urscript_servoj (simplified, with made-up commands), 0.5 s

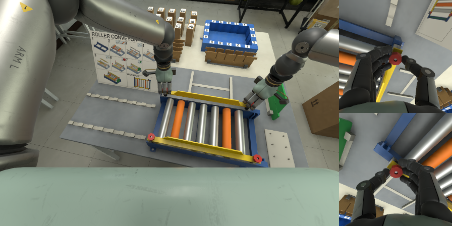R joints 105 64 -117 101 -75 4 4, 492 -411 133, -1 0 -100, -53 85 0, 26, tips 0 -22 145, 23 15 146, 0 22 147, -23 17 146. L joints 112 -1 -137 81 -46 28 -3, 583 24 133, 0 1 -100, 100 5 0, 26, tips 0 22 145, 23 -16 145, 0 -22 147, -23 -15 145. Torso joints 749. Base. Head 0 60. Camera 122 -3 679, 50 0 -87, 0 -100 0
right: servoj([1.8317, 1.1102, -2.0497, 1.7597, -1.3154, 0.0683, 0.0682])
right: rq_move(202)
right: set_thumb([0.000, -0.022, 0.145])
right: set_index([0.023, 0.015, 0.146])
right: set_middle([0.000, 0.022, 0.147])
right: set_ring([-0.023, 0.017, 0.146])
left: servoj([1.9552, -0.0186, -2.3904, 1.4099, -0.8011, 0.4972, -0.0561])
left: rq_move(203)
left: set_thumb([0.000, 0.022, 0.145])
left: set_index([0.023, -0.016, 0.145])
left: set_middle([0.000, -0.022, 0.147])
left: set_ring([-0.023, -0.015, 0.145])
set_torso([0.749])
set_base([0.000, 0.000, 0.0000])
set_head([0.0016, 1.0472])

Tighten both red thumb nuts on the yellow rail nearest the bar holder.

right: servoj([1.8182, 1.1107, -2.0284, 1.7608, -1.3247, 0.0598, 1.1808])
right: rq_move(232)
right: set_thumb([0.000, -0.017, 0.143])
right: set_middle([0.000, 0.015, 0.145])
right: set_ring([-0.023, 0.018, 0.146])
left: servoj([1.9621, -0.0225, -2.4013, 1.4141, -0.7829, 0.5044, -1.1562])
left: rq_move(233)
left: set_thumb([0.000, 0.015, 0.143])
left: set_middle([0.000, -0.013, 0.145])
left: set_ring([-0.023, -0.016, 0.146])
set_torso([0.748])
set_base([0.000, 0.000, 0.0005])
